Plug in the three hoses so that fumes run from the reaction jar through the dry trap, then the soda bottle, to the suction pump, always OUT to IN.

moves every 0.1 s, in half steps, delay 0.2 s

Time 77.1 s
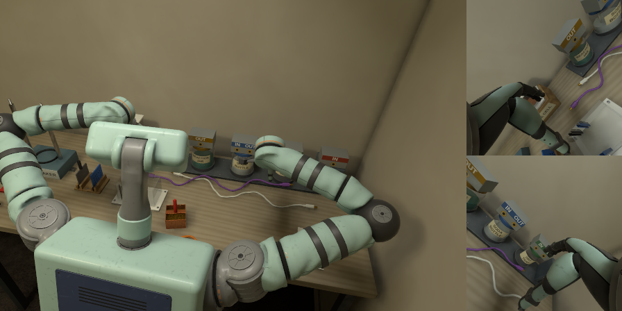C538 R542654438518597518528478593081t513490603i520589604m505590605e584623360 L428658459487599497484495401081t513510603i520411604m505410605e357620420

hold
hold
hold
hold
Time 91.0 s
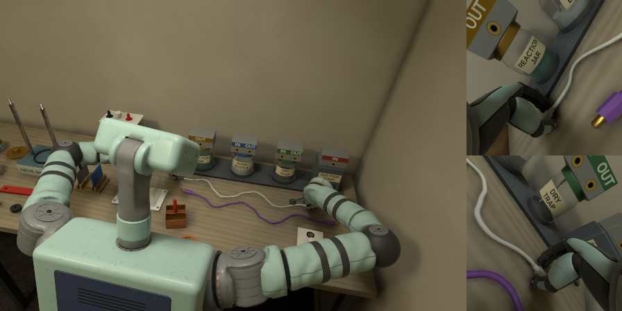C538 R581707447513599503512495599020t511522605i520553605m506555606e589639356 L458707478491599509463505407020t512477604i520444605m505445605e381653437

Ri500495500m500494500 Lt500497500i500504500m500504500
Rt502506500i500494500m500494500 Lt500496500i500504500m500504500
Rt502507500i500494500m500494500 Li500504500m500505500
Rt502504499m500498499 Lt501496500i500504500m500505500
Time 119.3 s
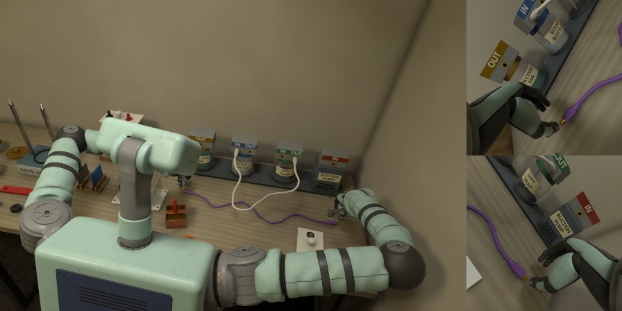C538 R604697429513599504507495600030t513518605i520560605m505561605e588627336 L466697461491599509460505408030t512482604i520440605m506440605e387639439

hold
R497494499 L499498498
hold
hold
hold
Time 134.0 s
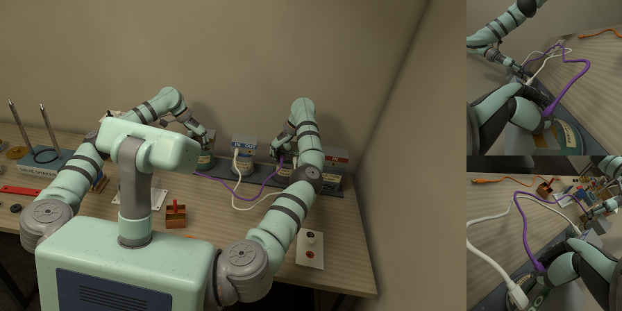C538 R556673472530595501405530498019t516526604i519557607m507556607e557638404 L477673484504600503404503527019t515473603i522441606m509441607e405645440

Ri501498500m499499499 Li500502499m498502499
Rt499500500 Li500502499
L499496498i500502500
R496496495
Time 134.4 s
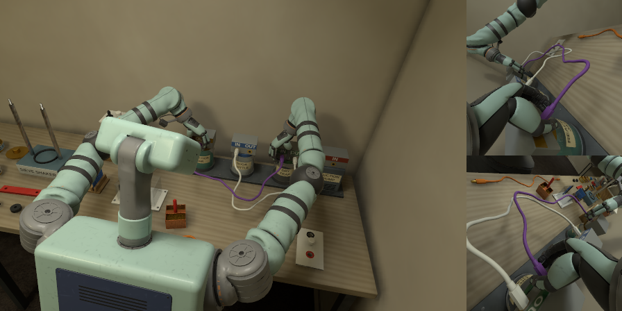C538 R556672472530595501405530498024t514521604i520558605m505558605e558638403 L477673484504600503404503527024t513478605i520442605m506442605e405645440

R496492495 L498494496i499502500
R494480492 L497482493
R490468487500502500500t500497500i500503500m500503500 L495466489t500503500i499498500m500498500
R491456475503510501500 L494454481t500504500i500497500m500497500
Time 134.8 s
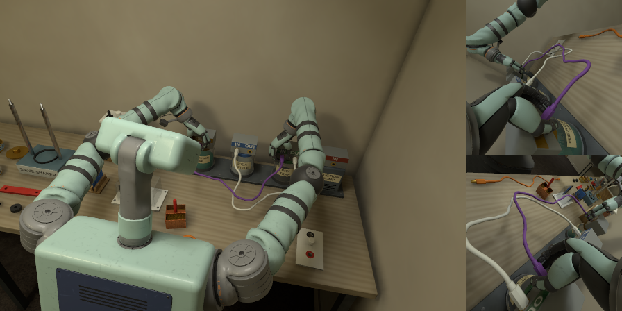C538 R555671472530595501405530498024t513521604i520558606m505558605e558637403 L478672484504600503404503527023t513478605i520443605m506442605e405644440

R491450465505520502500 L492448473t500503500
R490452458505528502500 L486452469500496500500
R486460458506532504500 L477462473500492500500i500499500
R477474468509534505500 L463476481500484500500e449488498
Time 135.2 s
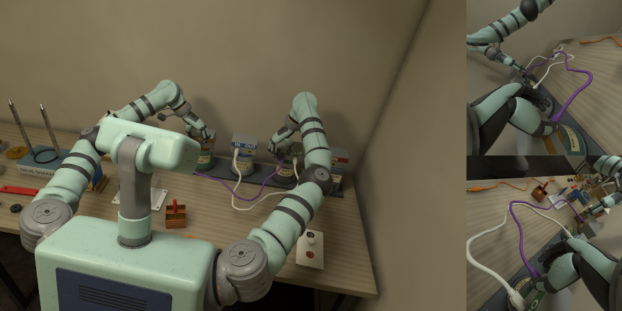C538 R554661465530595500405530513030t513518604i520560606m505560605e566633395 L476662479503600503403502526029t513482605i520440605m506440605e400639440

R471486478509534505500 L451486487500476500500
R468494486506532504500 L441494491500470500500
R467496490506530504500 L436496493502468499500
R467498490506530504500 L431498493502466499500
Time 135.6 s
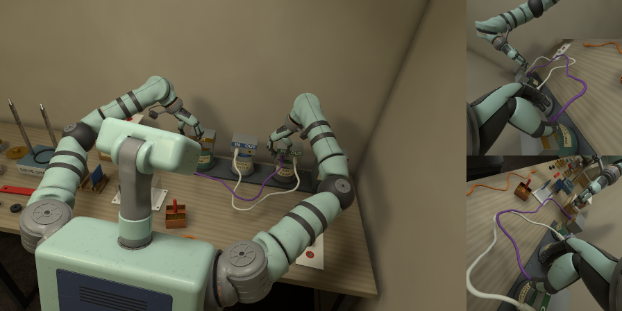C538 R549658460527596499410526535030t513518604i520561606m505560605e574633387 L468658476503600505401502512030t513482605i520440605m506439605e385637438

R467498490508530503500 L431498493501466502500
R467500490508530503500 L432500495501466502500
R467500490506528504500 L432500495500466500500
R467498490506530504500 L432500495500466500500
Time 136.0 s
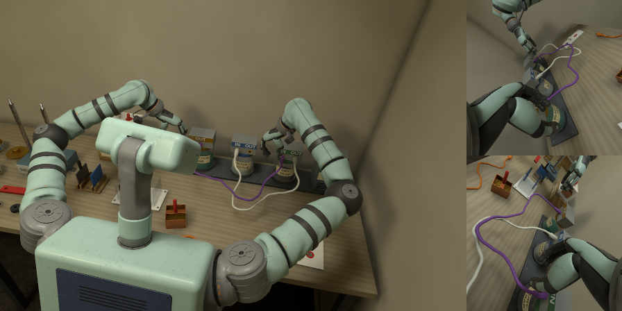C538 R541658458524597498422521559030t513518604i520561606m505560605e577632383 L451659475501600507402502483030t513482605i520440605m506439605e369636432

R466498491508530503500 L434498494503464501500
R467500490508530503500 L434498494503464501500
R469500489508530503500 L432498495501466502500
R467498490508530503500 L432498495501466502500
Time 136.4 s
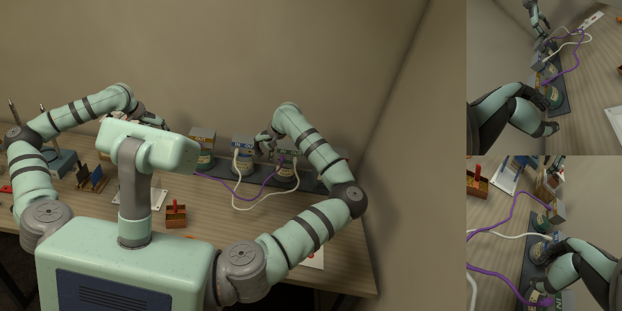C538 R534659456522598498438516577030t513518604i520561606m505560605e578631381 L437659473499600509410503456030t513482605i520440605m506439605e355633423

R468498492506530504500e495484502 L434498494501466502500
R467498490506530504500e493486505 L434500494501466502500
R467498490508530503500e492488508 L434500494503464501500
R469500489508530503500e489492514 L434500494503464501500
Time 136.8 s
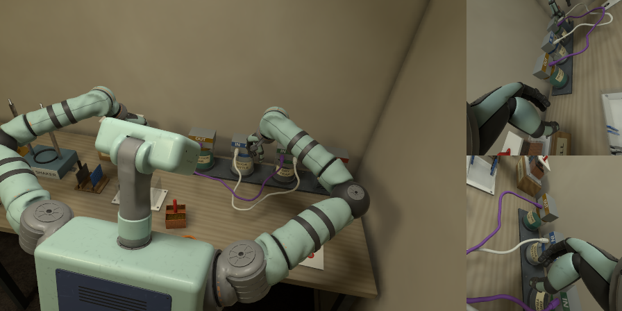C538 R527659454519598498454510588030t513518604i520561606m505560605e577628380 L423659472496600509423502437030t513482605i520440605m506439605e345630413

R469500489508530503500 L435498496501466502500
R467500490506530504500 L434498494501466502500
R467500490506530504500 L434498494503466501500
R467498490508530503500 L435498496503464501500
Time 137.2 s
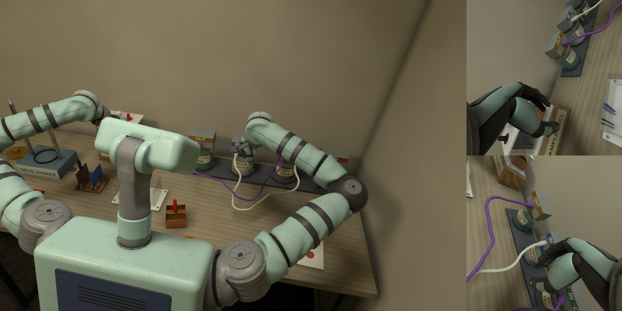C538 R519660452516599500479504598030t513518604i520561606m505560605e575625383 L407660471493599508445503416030t513482605i520440605m506439605e338627403

R469498489508530503500 L434498494501464502500
R471500489505528502500 L437498495501466502500
R472500491505528502500 L443498494503470501500
R477498493505524502500 L452498495501474502500
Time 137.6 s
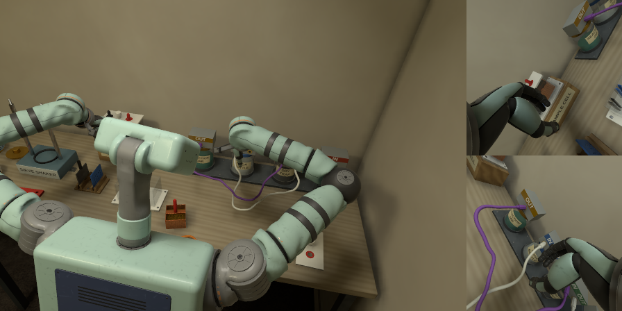C538 R513660451514599502499498600030t513518604i520561606m505560605e570621387 L393660470491599508467504406030t513482605i520440605m506439605e334625394

R482498493503518503500 L463498495501480502500
L481496497500490500500
R498498496 L495496498500496500500
hold
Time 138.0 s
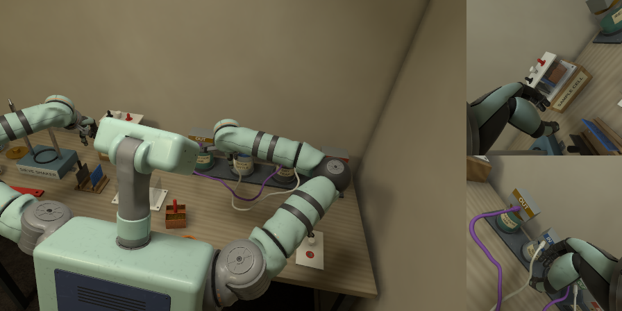C538 R508660449513599503515495599030t513518604i520561606m505560605e566618390 L384661469489599507484505401030t513482605i520440605m506439605e333624389

hold
hold
hold
R503496497 L503496497
L505496496
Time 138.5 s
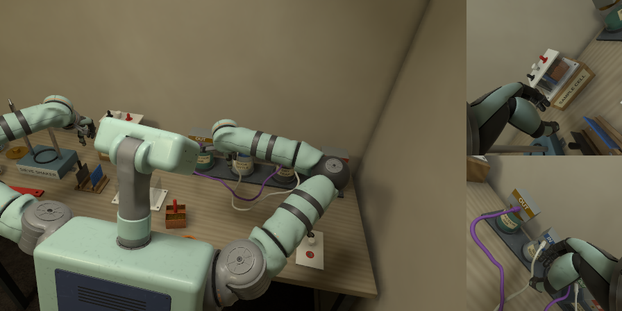C538 R508661449513599502515496599030t513518604i520561606m505560605e566618390 L383661469489599507485505401030t513482605i520440605m506439605e333624389

R503498497
hold
hold
L501496497
